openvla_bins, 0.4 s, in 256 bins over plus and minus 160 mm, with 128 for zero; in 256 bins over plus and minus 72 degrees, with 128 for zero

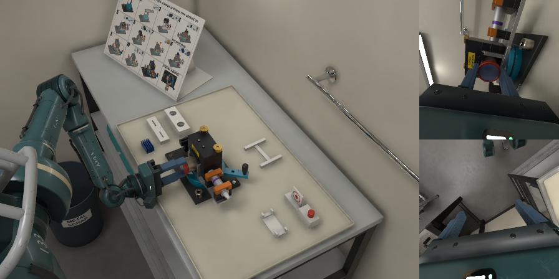R -27 397 683, 0 69 72, -6 -72 69, 110. L -80 80 1304, 88 -34 33, -2 66 75, 46. Base. Camera 1935, 0 -69 -72

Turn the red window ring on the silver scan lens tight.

128 128 128 128 128 128 255 127 128 129 157 117 139 83 128 128 128
